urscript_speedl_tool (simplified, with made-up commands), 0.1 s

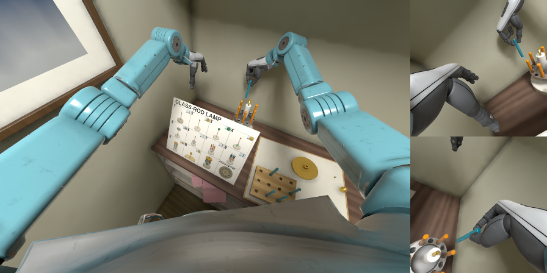R 222 398 602, -1 100 1, -53 -1 85, 0, tips 15 35 124, 16 56 126, 7 45 62. L -29 345 557, 10 99 12, -46 15 -87, 96, tips 15 12 123, 21 -106 124, 4 -106 125. Base. Camera 701, 0 82 57, 100 0 0

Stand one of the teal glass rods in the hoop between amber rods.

right: speedl(in_tool([0.042, -0.054, 0.180, 0.00, 0.00, 0.00]), a=5)
right: rq_move(255)
right: set_thumb([0.000, 0.000, 0.000])
right: set_index([0.000, 0.000, 0.000])
right: set_middle([0.000, 0.000, 0.000])
left: speedl(in_tool([0.000, 0.000, 0.000, 0.00, 0.00, 0.00]), a=5)
left: rq_move(0)
left: set_thumb([0.000, 0.000, 0.000])
left: set_index([0.000, 0.000, 0.000])
left: set_middle([0.000, 0.000, 0.000])
set_base([0.000, 0.000, 0.00])
